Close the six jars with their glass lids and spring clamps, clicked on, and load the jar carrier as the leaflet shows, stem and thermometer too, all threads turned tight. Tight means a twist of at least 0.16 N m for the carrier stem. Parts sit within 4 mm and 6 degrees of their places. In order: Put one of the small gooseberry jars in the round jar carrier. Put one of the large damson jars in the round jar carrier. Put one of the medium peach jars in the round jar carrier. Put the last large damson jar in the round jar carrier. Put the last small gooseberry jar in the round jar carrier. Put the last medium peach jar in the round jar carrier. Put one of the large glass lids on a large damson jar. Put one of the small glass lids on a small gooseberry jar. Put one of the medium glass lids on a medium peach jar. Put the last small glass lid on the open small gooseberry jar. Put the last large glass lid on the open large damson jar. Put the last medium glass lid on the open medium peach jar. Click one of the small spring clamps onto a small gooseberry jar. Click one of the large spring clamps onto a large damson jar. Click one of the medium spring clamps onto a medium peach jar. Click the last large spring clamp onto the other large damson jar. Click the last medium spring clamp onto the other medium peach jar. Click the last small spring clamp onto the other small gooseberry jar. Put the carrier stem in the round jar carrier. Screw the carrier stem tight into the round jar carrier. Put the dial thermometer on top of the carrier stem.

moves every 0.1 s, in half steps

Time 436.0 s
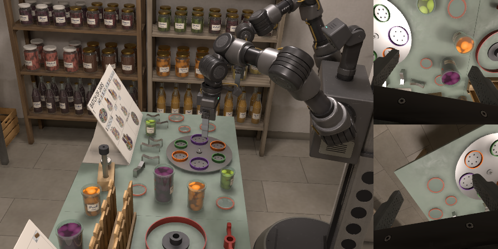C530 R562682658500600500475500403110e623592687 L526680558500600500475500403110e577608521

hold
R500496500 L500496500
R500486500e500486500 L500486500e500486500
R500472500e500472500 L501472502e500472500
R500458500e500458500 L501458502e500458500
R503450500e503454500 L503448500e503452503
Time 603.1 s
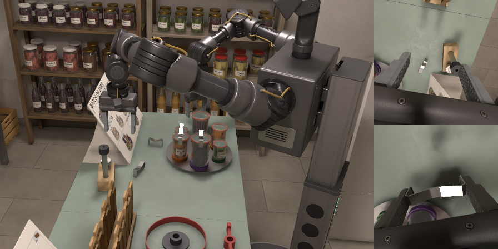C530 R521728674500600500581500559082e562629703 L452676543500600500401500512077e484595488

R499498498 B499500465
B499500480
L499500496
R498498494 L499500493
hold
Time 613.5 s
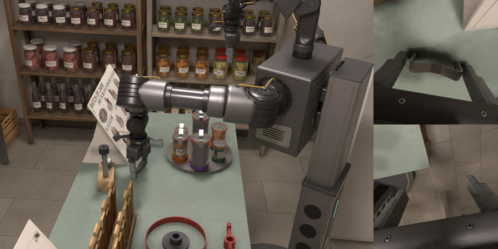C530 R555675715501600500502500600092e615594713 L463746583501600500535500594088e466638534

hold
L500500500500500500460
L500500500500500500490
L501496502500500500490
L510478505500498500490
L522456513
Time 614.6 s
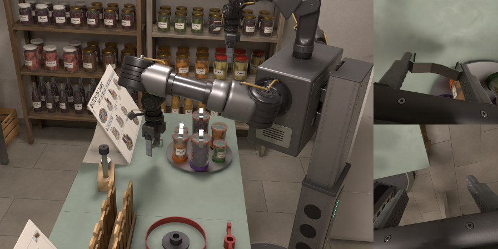C530 R555676715501600500502500600092e615594713 L478723591499600501529500596072e468622539

L595410552499488498500
L606430559499486498500e534448573
L614450565500486500500e542460588
L620464568500486500500
L623470568500486500500
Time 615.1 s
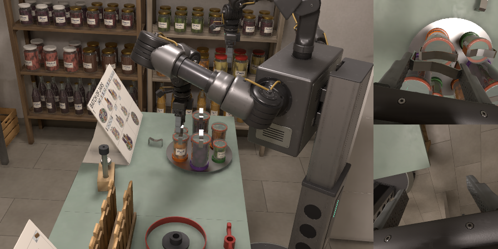C530 R555676715501600500502500600092e615594713 L504706606499600500518500598072e478611558

L624478567499486498500
L623490568499486498500
L618510567502486499500e575510602
L612526562502486499500
L589538548502488499500
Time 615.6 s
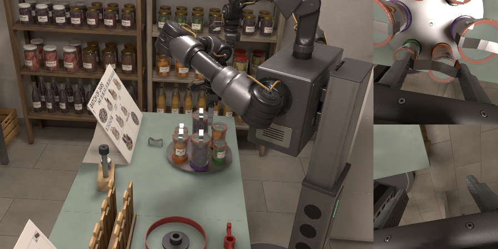C530 R555675715501600500502500600092e615594713 L534706623499600500506500600072e495612584

L560540533
L530530516
L511516506500498500500
hold
L500500500
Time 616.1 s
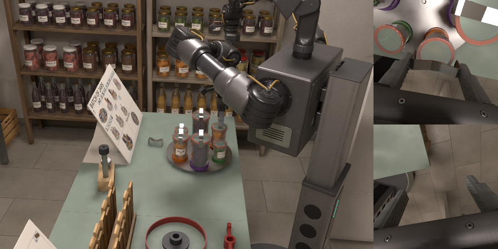C530 R555675715501600500502500600092e615594713 L543712628500600499502501600072e501617592

hold
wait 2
L499510498
L500522497
L502526499
L500524500
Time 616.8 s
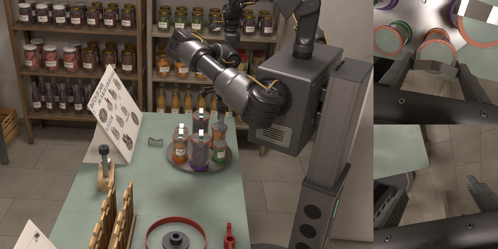C530 R555675715501600500502500600092e615594713 L543715628500600499502501600072e501620592

L500522500
L500524500
L500522500
L500522500
L500522500
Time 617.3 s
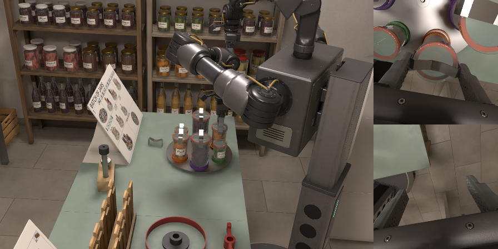C530 R555675715500600500502500600092e615594713 L543719628500600500502500600072e501623593

hold
hold
hold
hold
L500512500
L500504500
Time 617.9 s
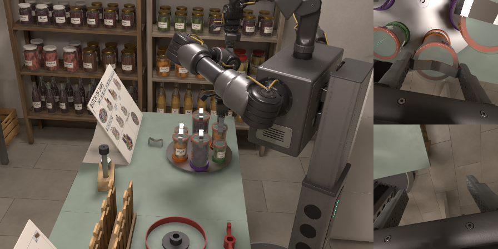C530 R555675715500600500502500600092e615594713 L543719628499600500502500600072e501623593

L500496500
L500490500
hold
hold
hold
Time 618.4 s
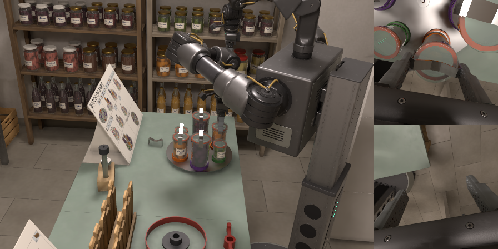C530 R555675715501600500502500600092e615594713 L543718628500600499502501600072e501622593

hold
L500496500
L500498497
L500504497
L500506497
hold
